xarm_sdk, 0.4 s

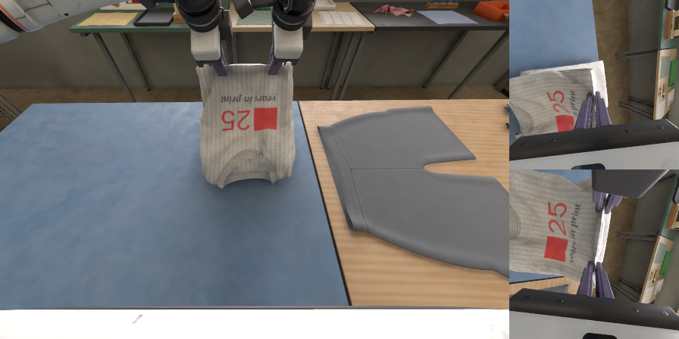R 663 -49 241, 57 7 -82, 82 3 57, 7. L 658 84 241, 57 -3 -82, 82 3 57, 7. Base. Head 0 53. Camera 144 0 485, 61 0 -80, 0 -100 0
right.set_servo_cartesian([663.5, -49.2, 241.0, 145.0, -2.5, 93.7])
right.set_gripper_position(49)
left.set_servo_cartesian([658.3, 84.2, 241.0, 144.9, 2.1, 90.4])
left.set_gripper_position(47)
base.move(0.0, 0.0, 0.0)
head.move(-0.1, 52.7)

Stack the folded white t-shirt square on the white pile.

right.set_servo_cartesian([671.5, -48.2, 234.4, 145.0, -2.5, 93.7])
right.set_gripper_position(51)
left.set_servo_cartesian([665.9, 84.6, 234.2, 144.9, 2.2, 90.4])
left.set_gripper_position(46)
